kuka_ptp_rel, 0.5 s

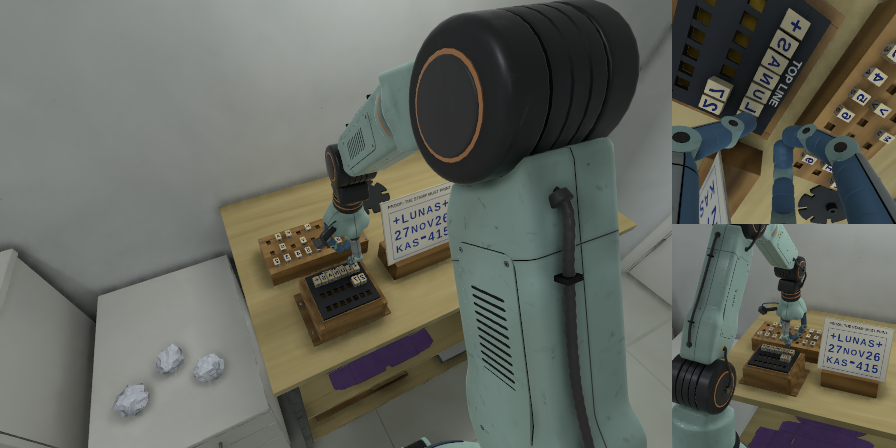R joints 4 21 109 1 38 -5, 467 -31 127, 7 0 -100, 100 0 7, 18, tips 0 -36 146, 7 3 146, -7 3 146. Torso joints 275. Base. Camera 46 177 705, 63 -28 -73, -41 -91 0

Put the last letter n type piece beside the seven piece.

PTP_REL {A1 0.43, A2 12.04, A3 -22.69, A4 0.03, A5 9.85, A6 -0.30}
GRIP(16.2)
